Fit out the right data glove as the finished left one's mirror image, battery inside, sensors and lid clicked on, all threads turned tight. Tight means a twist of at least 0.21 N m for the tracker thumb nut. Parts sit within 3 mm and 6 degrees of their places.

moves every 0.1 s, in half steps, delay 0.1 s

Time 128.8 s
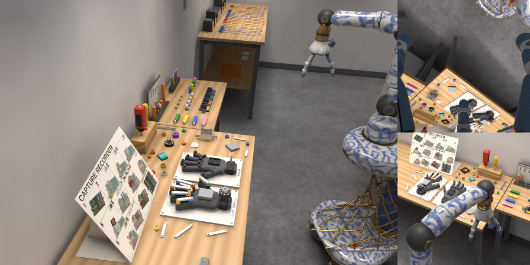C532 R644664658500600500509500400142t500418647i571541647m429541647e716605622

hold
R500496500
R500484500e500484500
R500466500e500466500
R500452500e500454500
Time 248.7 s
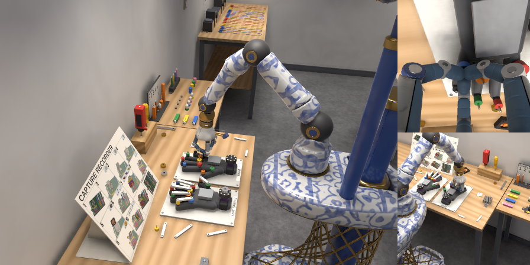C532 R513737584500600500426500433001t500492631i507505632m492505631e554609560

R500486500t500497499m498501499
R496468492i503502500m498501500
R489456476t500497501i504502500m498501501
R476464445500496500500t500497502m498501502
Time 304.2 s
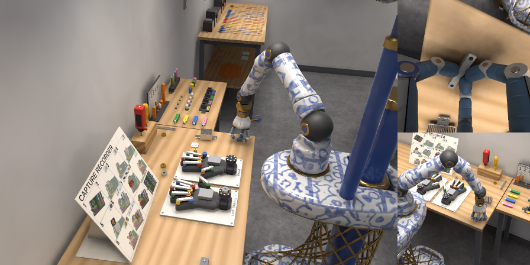C532 R558752634500600499469499405006t500484632i507506629m495506630e581622595

hold
R500498498
R494488492500502500500i490492491
R482474485500504500500
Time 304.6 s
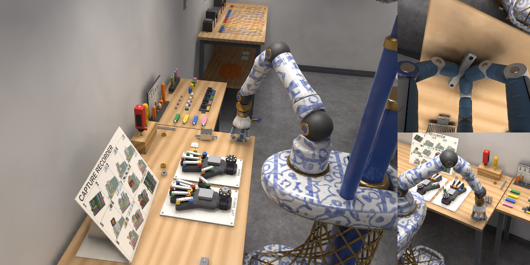C532 R558751634500600499469499405006t500485633i507506630m495506630e581621595

R459466465500506500500e471472467
R438468446498508500500e457470457
R426470432498510500500
R422472430498510500500
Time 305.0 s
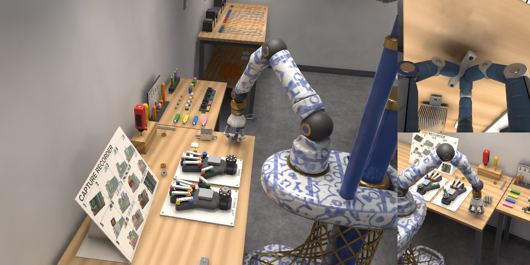C532 R548745625500600499465499406006t500485633i507506630m495506630e576616589

R420470430498512500500
R422470428496512500500
R422470428496512500500
R420470430498510502500
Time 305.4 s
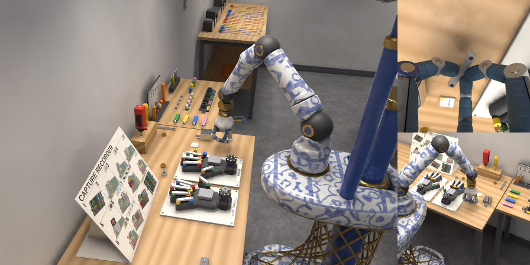C532 R532739610500600498457498410006t500485633i507506630m495506630e567611578

R420470430498510502500
R422470430498510500500
R424472432498510500500
R430476438498510500500
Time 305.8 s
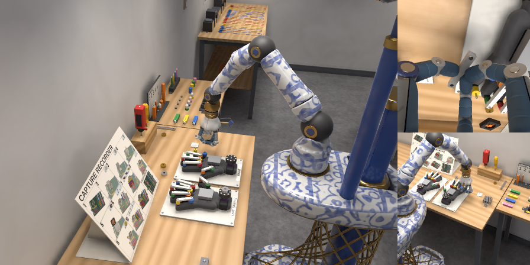C532 R516733596500600497450497413006t500485633i507506630m495506630e560608568

R449490453498508500500
R469506471498504500500
R486510488
hold
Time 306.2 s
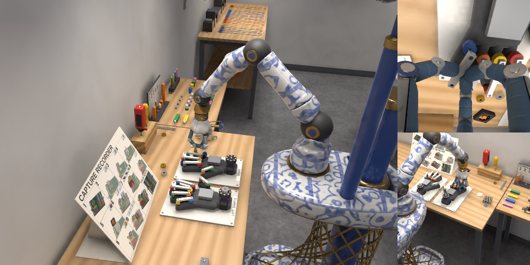C532 R507731587500600496446496416006t500485633i507506630m495506630e555609561

R500500500
hold
hold
R500504500502502500500
R498508500504502500500
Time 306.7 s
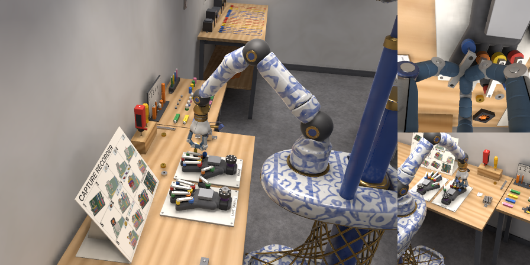C532 R506732587499600496446496416006t500485633i507506630m495506630e554610561

R498510500
R500512498
R502512500
R502512500
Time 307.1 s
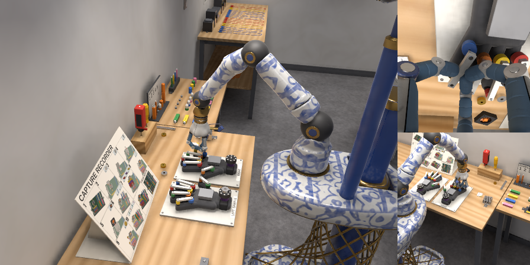C532 R506734587500600497445498416006t500485633i507506630m495506630e553611561

R500510500
R500506500
hold
R500500500
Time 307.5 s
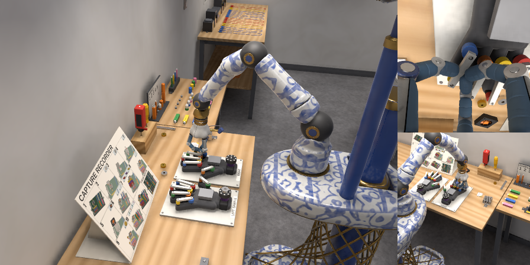C532 R506736587499600497445498416006t500485633i507506630m495506630e552612561

hold
Rt500510493i492493493m508492492
Rt500504497i497497497m503497497
Rt500499500i501500500m499500500
Ri501501500m499501500
Rt500498500i502501500m498501500
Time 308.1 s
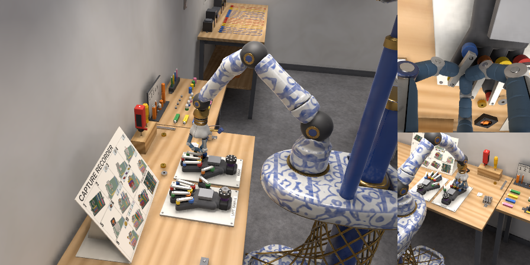C532 R506736587499600497445498416007t500484633i508507630m494506631e552612561

Rt500497500i502501500m498501500
Ri502501500m498501500
Rt500499500i503501501m495502501
Rt500502500i503501502m494502501
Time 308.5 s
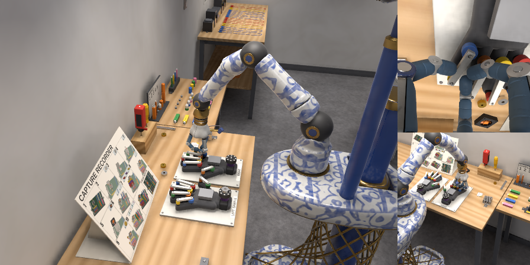C532 R506736587499600497446498416013t500481633i510508630m492508631e552612561

R500496500i504501502m495501501
R500490500t500500499i504501501m495501501
R494474496t500493500i508504501m492503501
R484458490t500490500i510505501m490505501
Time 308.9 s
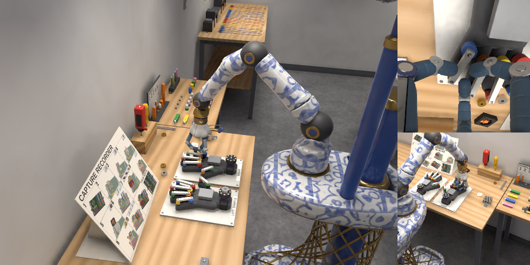C532 R506735587500600497445498416019t500482632i514509632m486509632e553611561

R457466471502502500500
R429484454
R412500442500502500500
R410504442500504500500
